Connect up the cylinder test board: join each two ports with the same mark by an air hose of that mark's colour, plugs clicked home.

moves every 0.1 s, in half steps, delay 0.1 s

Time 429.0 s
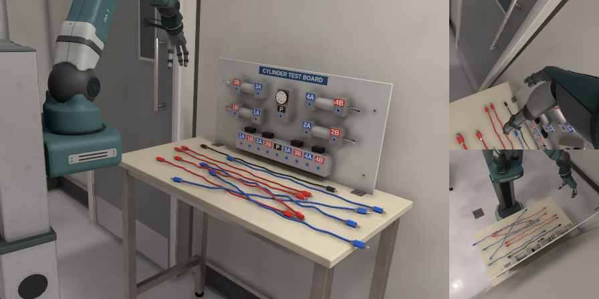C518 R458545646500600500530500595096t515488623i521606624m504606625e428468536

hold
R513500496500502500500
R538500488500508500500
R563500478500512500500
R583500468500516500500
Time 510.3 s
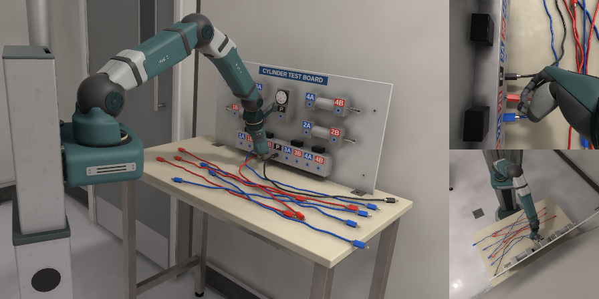C518 R541621625506566575523572434000t517542606i519551608m507545562e482510555

R488502497t501489501i498513500m500496509
R490502498t500488502m500499510
R494506499t500491502
R498508500
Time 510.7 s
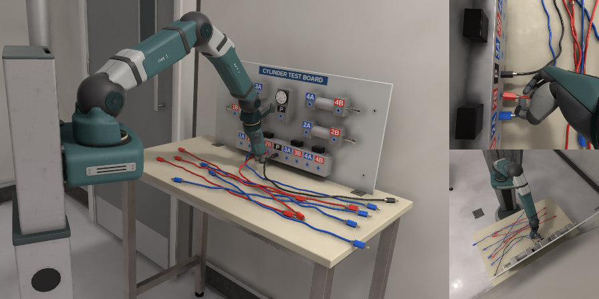C518 R539622625506566575523572435005t517532607i518562607m507542572e481509555

R500512500
R500510500
hold
hold
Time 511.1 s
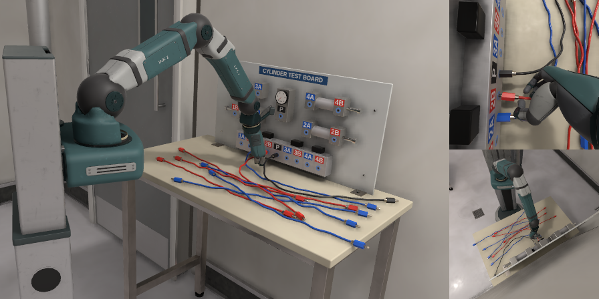C518 R539624625506566575523572435008t517530607i518564608m507543574e481510555

hold
Rt500505499i500496500
hold
Ri500496500
R500500500t500502500i500496500
Ri500496500
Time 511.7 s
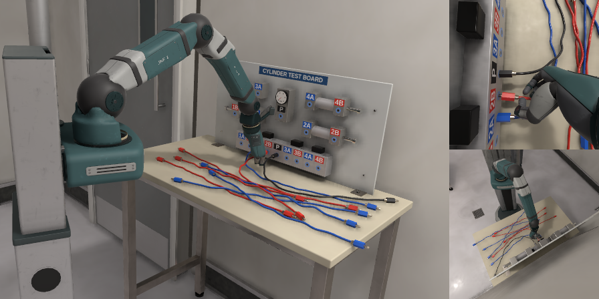C518 R539624625506566575523572435002t517534606i518560608m507543574e481511555

Rt500498500i500496500
Rt500496500i500495500
hold
Rt500499501i500498500
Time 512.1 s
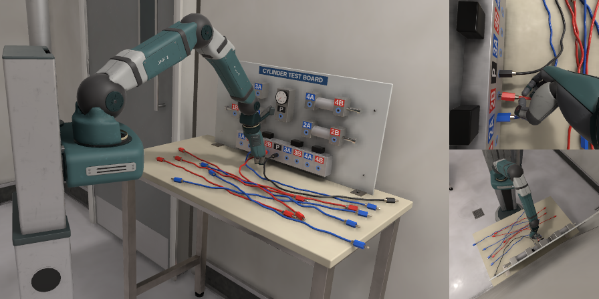C518 R539624625506566575523572435001t517533606i519555608m507543574e481511555

Rt501506498i501496497m500500499
Rt500503500i500496499m500500501
Rt500505500i501495499
Rt500504501
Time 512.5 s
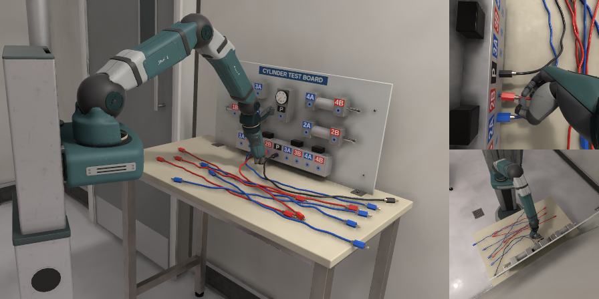C518 R539624625506566575523572435000t518535606i519553608m507543574e481511555

Rt500505500i500498500
Rt500507496i501493496m500500499
Rt502516489i504484488m500500497
Rt504524482i506477480
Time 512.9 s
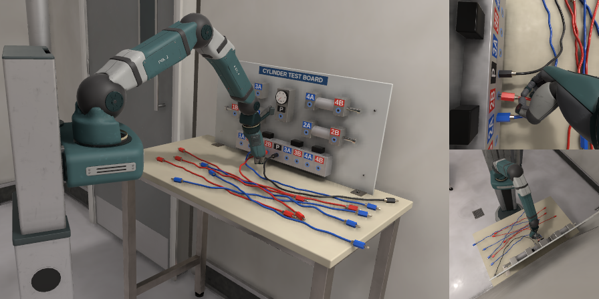C518 R539624625506566575523572435000t518536607i519552609m507543574e481510555

Rt503525482m500500497
Rm500500497
R504502499m500500497
R506502500i506478481m500500497
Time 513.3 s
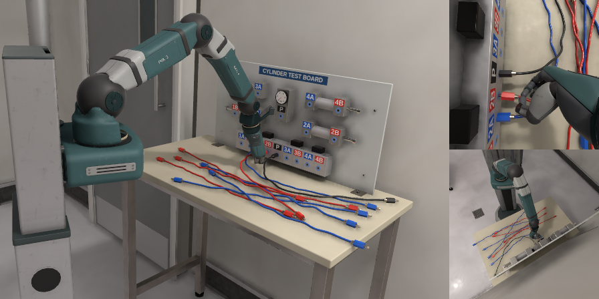C518 R539624625506566575523572435000t518537607i519551608m507543570e481510555

Rm500500497
Rm500500497
R501500502m500500497
Rm500500497
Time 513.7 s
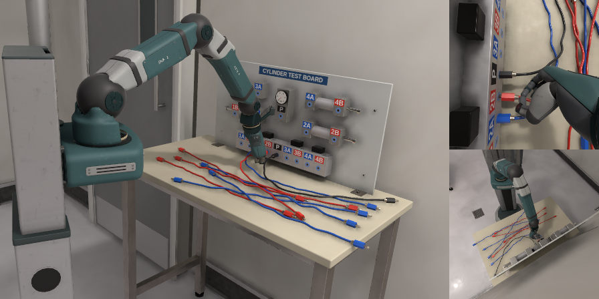C518 R540624624506566575523572435000t518537607i519551608m507544567e482511555

R503500503
R507500506m500501498
R510500509
R514500512
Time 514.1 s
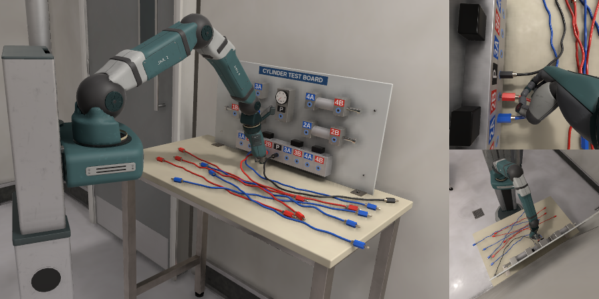C518 R540624625506566575523572435000t518537607i519552608m507544564e482511555

R515500516
R518500519
R519500521
R523500524
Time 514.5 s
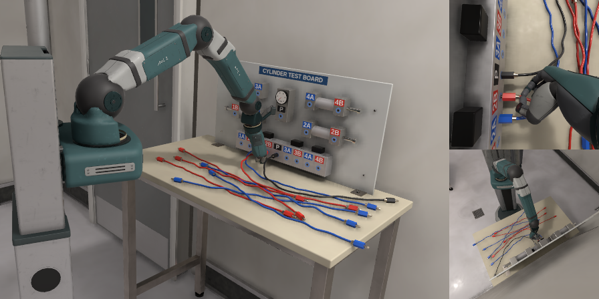C518 R540624625506566575523572434000t518538606i519552608m507545563e482512556

R524502527
R526502529i506476481
R524504529
R527504532
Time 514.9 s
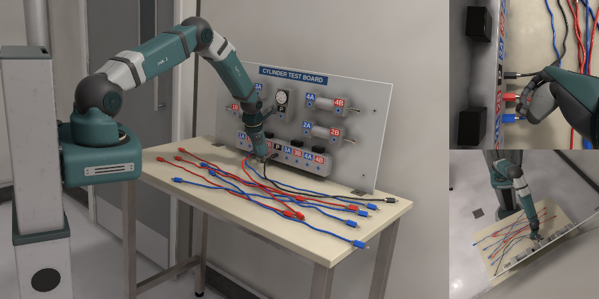C518 R541623626507566575523572434000t518538605i519552608m507545563e482513556

R529504534
hold
R524506527
R511506513
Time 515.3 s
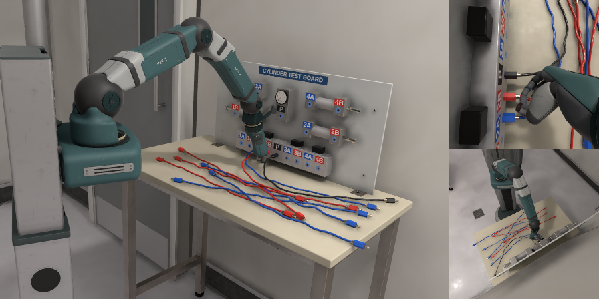C518 R541623626507566575523572435000t518538605i519553607m507545563e483514556

R503506505
R500506502
R500504502
hold
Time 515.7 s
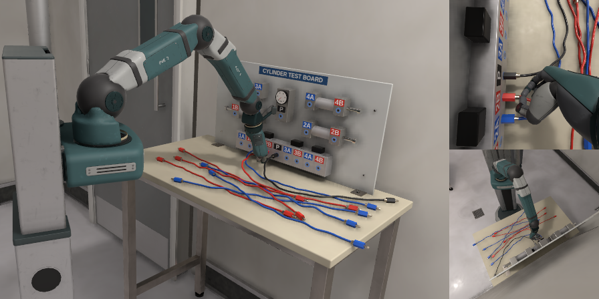C518 R541624625507565575523572435000t518538606i519552608m507545563e482512555

Ri506477480
Rt503524482
hold
R502502500500500500500
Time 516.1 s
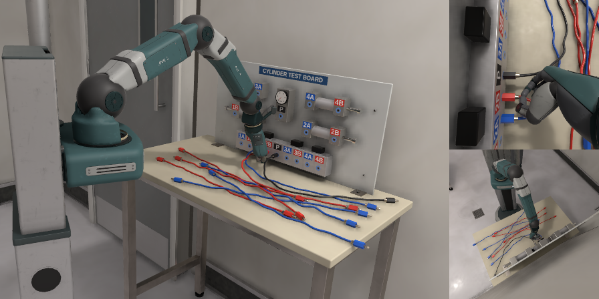C518 R541624625507566575523572435000t518538606i519552608m507545563e482512555

hold
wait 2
R500500500500500500500
hold
hold
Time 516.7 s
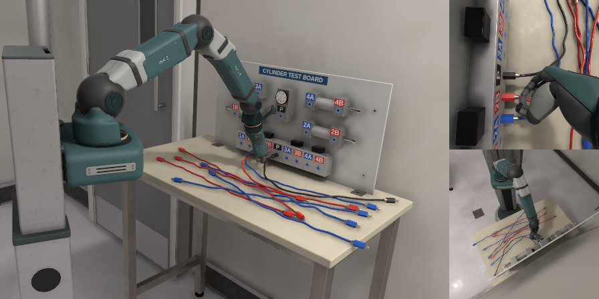C518 R541623625507565575523572435000t518538606i519552608m507545563e482511555

hold
R500500500
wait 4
Rt502519487i504483485m500500501
Rt501505496i501499495m499499505
Rt499491501i498514499m499499510
Rt499488500i498517499
Rt499485501i498517500m500498504
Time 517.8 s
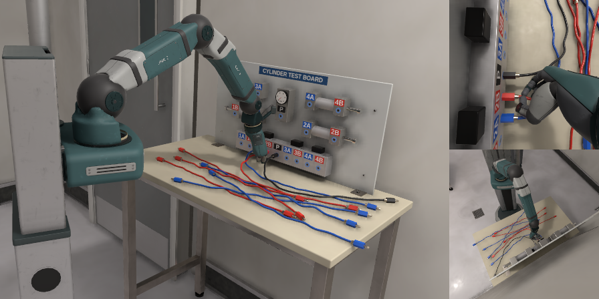C518 R541623625507565575523572435000t518537605i519555607m506543568e482511555

Rt499492500i498512500m500500502
Rt500498500m500501502
hold
R497488487500502502500i500501500
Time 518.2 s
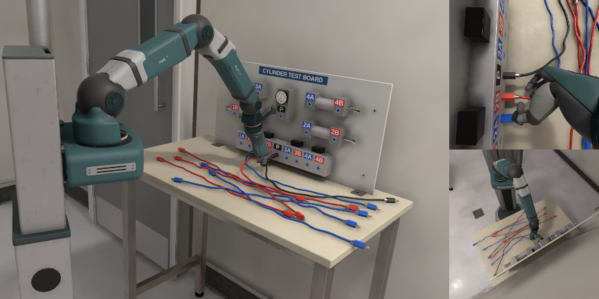C518 R541623625507565575523572435018t517524606i517572607m506543573e482511555

R491476469i500499501
R475460450i500498501
R462452437499496498500i500497501
R471456437497486495500i500497500
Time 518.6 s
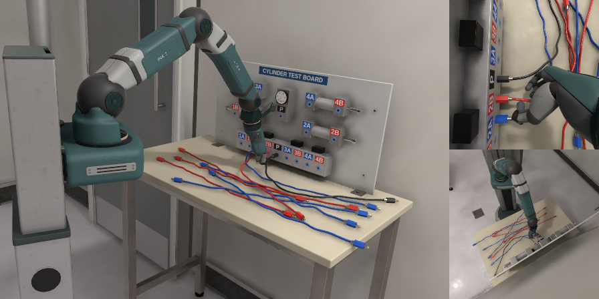C518 R539619620507566575522572434018t517525606i516573608m506544575e480504552

R491468446496474491500i501497500
R509480457495466486500
R517486465494464484500i500498500
R520488468494466484500
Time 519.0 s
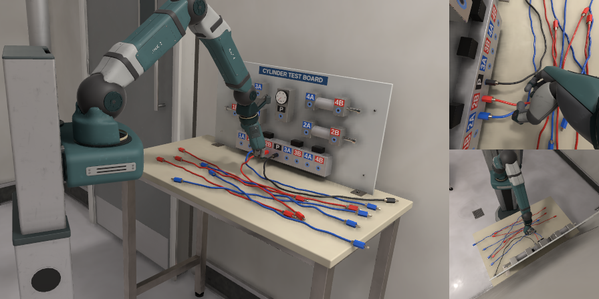C518 R535612608500567574538569438016t517525606i517569608m506544575e477494544

R520488468494466484500
R520488468492466483500
R520488470492466483500
R520488470491468485500
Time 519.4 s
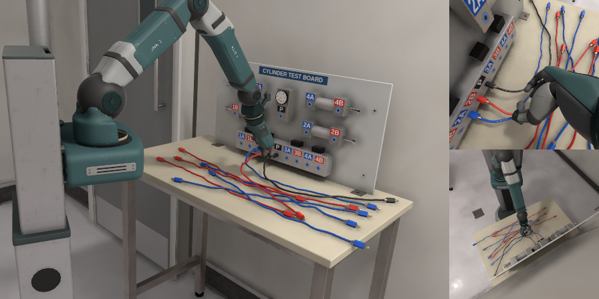C518 R539609601490571569560560447016t517525606i517569608m506544575e478491539

R520490470491468485500
R519488472490468483500
R519488472490466483500
R519488472490468483500
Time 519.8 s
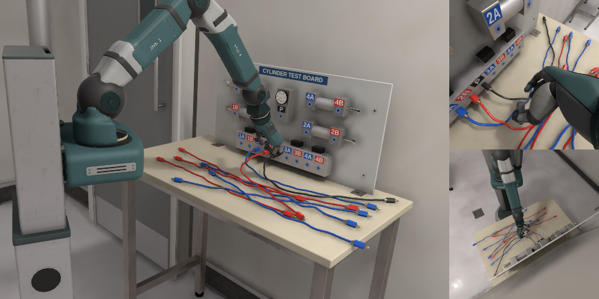C518 R543607595483577561578549460016t517525606i517569608m506544575e479490536

R518490471488468483500
R518488471488468483500
R518488471487468484500
R517490473485468484500
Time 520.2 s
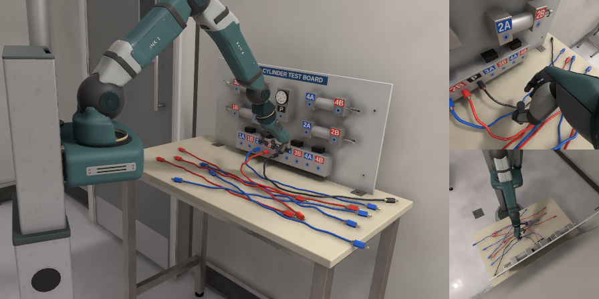C518 R547605589480584550591535477016t517525606i517569608m506544575e479488532

R517492473486468482500
R515494473486470482500
R515496473485470484500
R517500473485470484500
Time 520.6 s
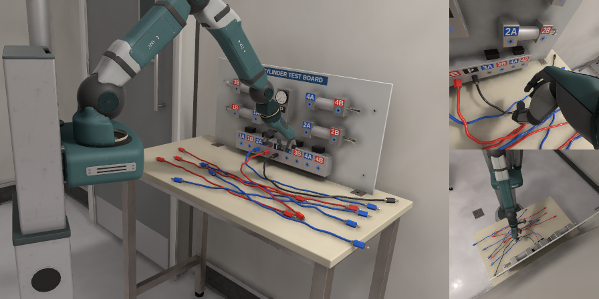C518 R550603583481591536597522496016t517525606i517569608m506544575e479487529

R517502475484470483500
R515504473484470483500
R513506472484470483500
R515508475484470483500
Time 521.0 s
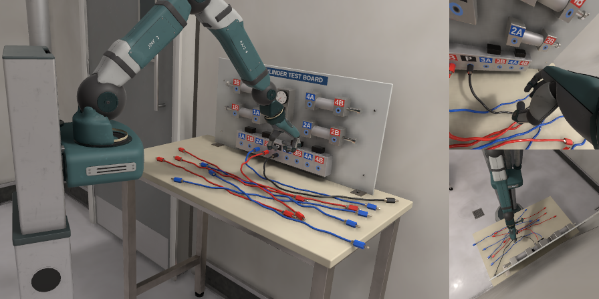C518 R554604577486597522598511516016t517525606i517569608m506544575e480487527

R515510475484470483500
R515508475482472483500
R513508472482472483500
R513510474482472483500
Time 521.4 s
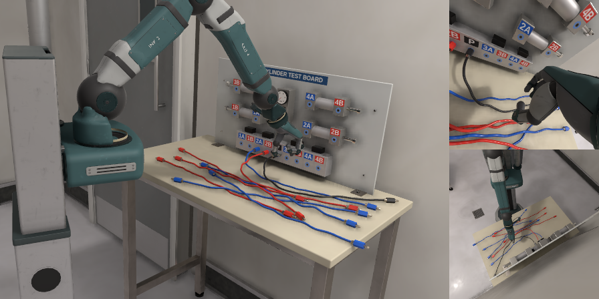C518 R557606571495600507593502536016t517525606i517569608m506544575e482487526

R513510474482472483500
R513510474480472482500
R513510472480472482500
R513510474480472482500
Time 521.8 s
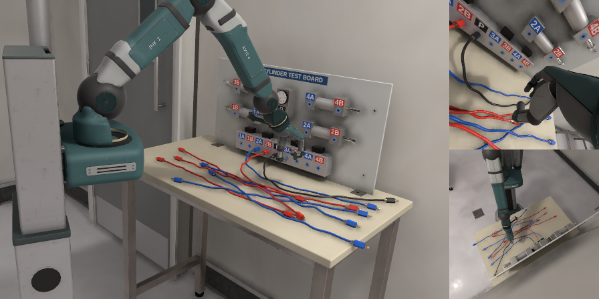C518 R560608565507600493584497554016t517525606i517569608m506544575e483488525

R515508475480474482500
R513510474479474484500
R513510472477474484500
R513512472477474484500
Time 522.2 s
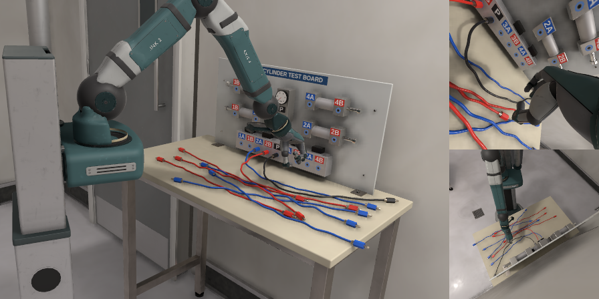C518 R564610559522596481571497570016t517525606i517569608m506544575e485489524

R511514472478474482500
R511518474478476482500
R512524476479478484500
R509536480482482489500
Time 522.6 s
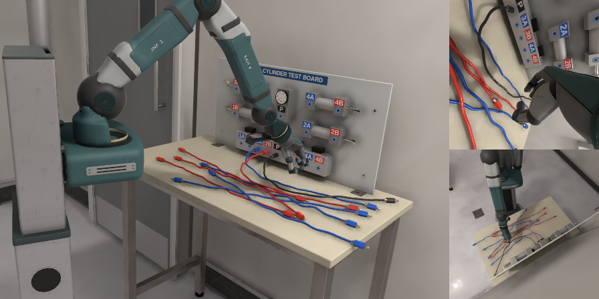C518 R566612554536589473558501581016t517525606i517569608m506544575e487491523

R506546485487488493500
R504534493
R500514498
R500502500500500498500
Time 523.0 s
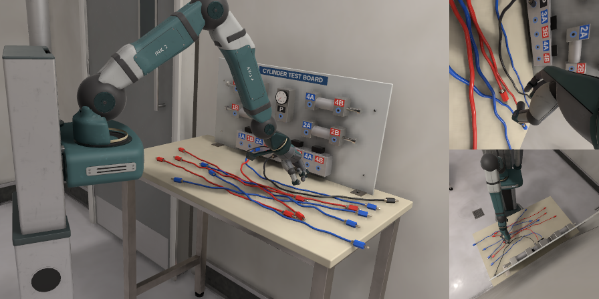C518 R568620550546583468549507587016t517525606i517569608m506544575e492496524

hold
hold
hold
hold
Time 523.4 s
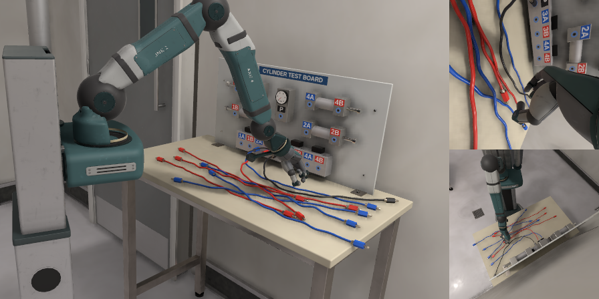C518 R569620550547582468549506587016t517525606i517569608m506544575e492497524

R500498500
R502498500
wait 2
R501504504t500496500i500504499
R502508509500498500500t498487505i498515507
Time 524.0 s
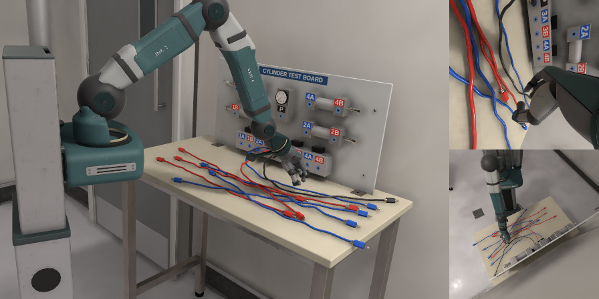C518 R569620550547582468549506587016t517525606i517569608m506544575e492496524

R501510511t497484511i498515510
R501510511t498487510
R501510511500498500500t498493506i500505504
R501508511
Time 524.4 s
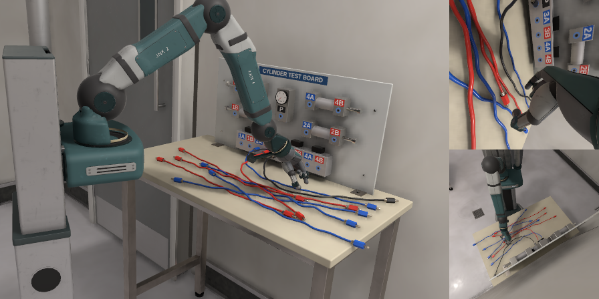C518 R569622552547582469548506587038t515510616i515584617m506544575e493498525

R501508511500498500500
R501510511t501500500
R501510511
R501510511500498500500
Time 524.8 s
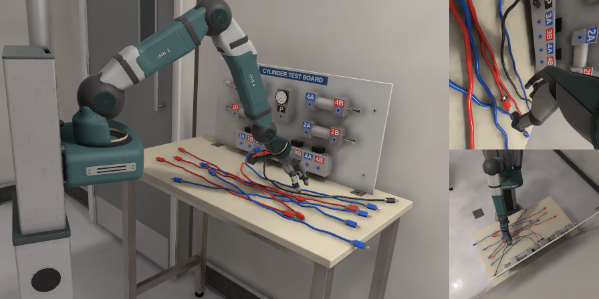C518 R570623554547582469547506588042t514508618i515586618m506544575e494500527

R501508511
R501510511500498500500
R502518507
R501528502
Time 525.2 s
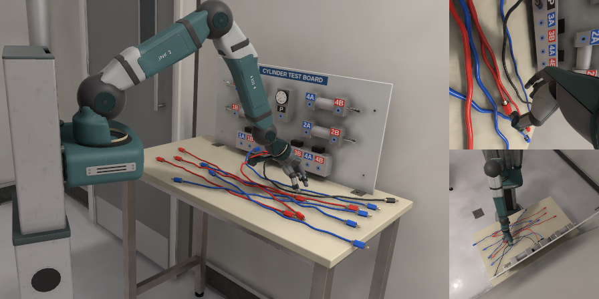C518 R570626557548583470546506589042t515508617i515586618m506544575e495502528

R500528500
R500520500
R504510507
R507504512500498500500
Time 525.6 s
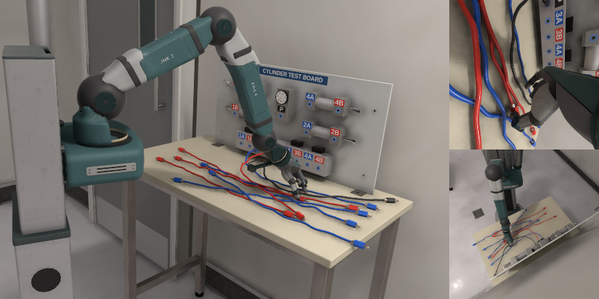C518 R570631557548583470546506589042t515508617i515586618m506544575e497506529

R509502515
R511502515500498500500
R513502516
R511502515500498500500
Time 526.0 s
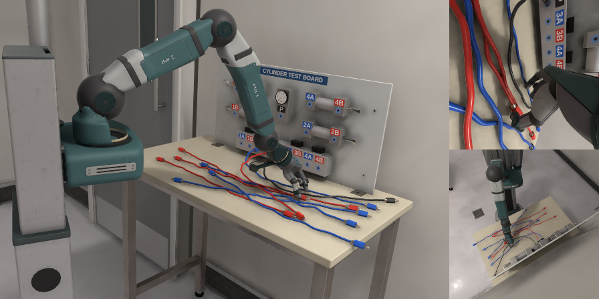C518 R572631560548582470545506589041t515508617i515585618m506544575e497507530

R508502510i500501500
hold
hold
Rt501501500
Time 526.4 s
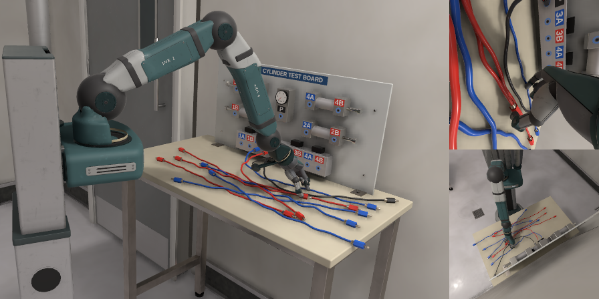C518 R574631562548582471544506590041t515508617i515585618m506544575e498508531

Ri500502500
R500498500i500496493
R500484500i501489489
R500464498i502489491
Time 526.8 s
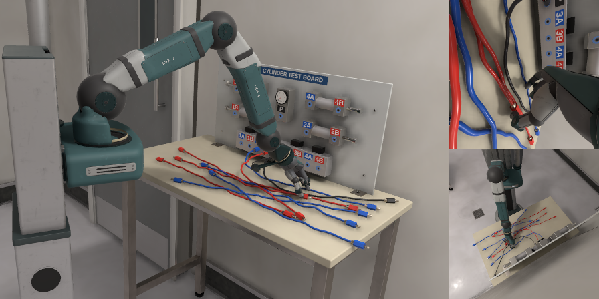C518 R573631562548582471544506590040t515509617i515584617m506544575e498508531

R499448489500502500500t500499500i502490496
R495446480t499505498i500499498m500500499
R493464469500504500500t500518492i501493497m500500497
R493484463500506500500t501509490i500497500m500499500
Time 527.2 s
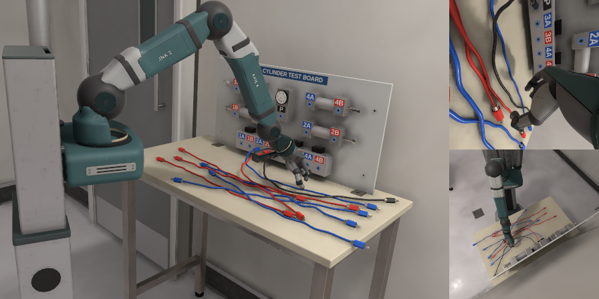C518 R573622560548582470545506589034t515509617i517572608m506544574e494501528

R494496474t501508491
R499498489t502503495
Rt500502498i500499500
Rt501508498i502489496m500501498
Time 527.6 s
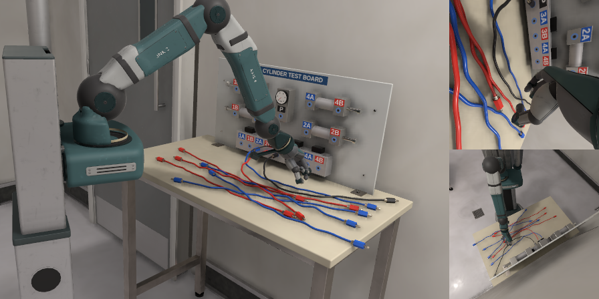C518 R572620555547582469547506588020t516521607i517569608m506543574e493498526

Rt500502500i500499500m500501500
Rt501505499i501496499m500500499
Rt500498501i499506502m500500501
R500504500t499488502i498515502
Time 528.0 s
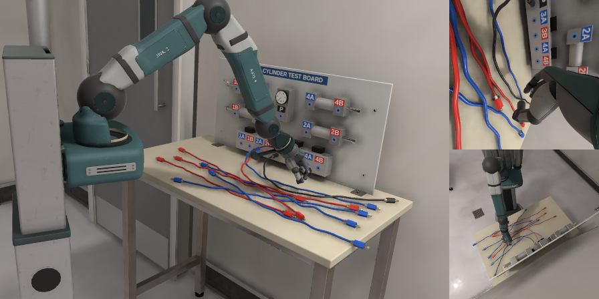C518 R572620555547582469547506588012t517527606i518564606m506544573e493498526

R498508501t497482511i497520511
R497510503
R497510503i499508507
R497512503t500496502
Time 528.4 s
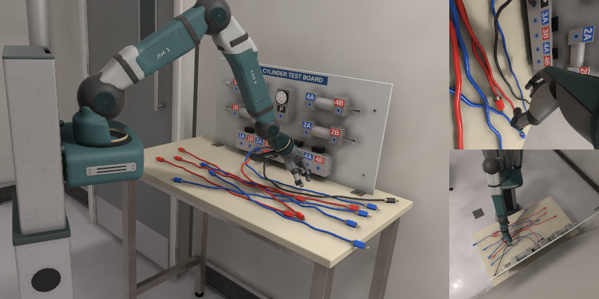C518 R572621555547582469547506588036t515512614i515583616m506544574e493499526

R495512503t500498501
R495512505500498500500t501499501
R495510505
R497510503
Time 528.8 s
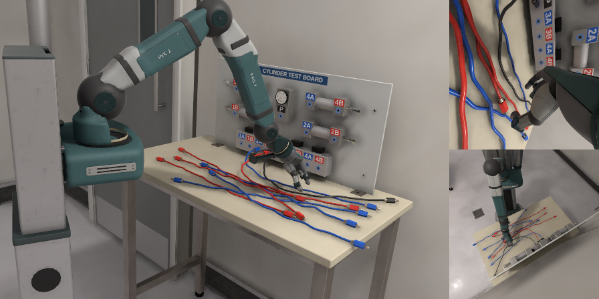C518 R571624556547583469547506588041t515508617i515585618m506544574e494501527

R497512503
R497518503
R498526501
R500528500
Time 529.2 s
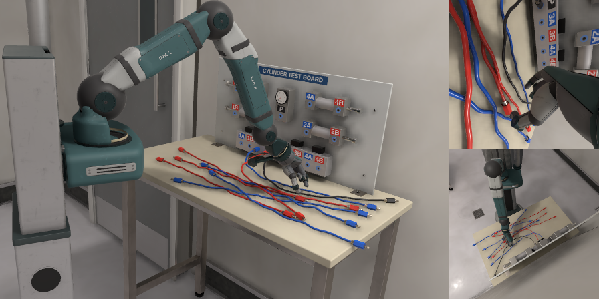C518 R570626557548583470546506589041t515508617i515585618m506544574e495502528

R500524500
R501516502
R506506510500498500500
R511502515
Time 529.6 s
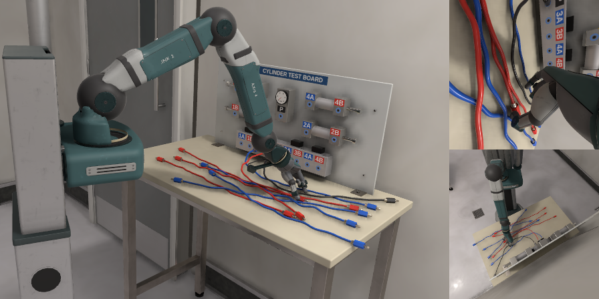C518 R570631557548583470546506589041t515508617i515585618m506544574e497506529

R510502517
R511500515500498500500
R511500515i501502501
R509500513
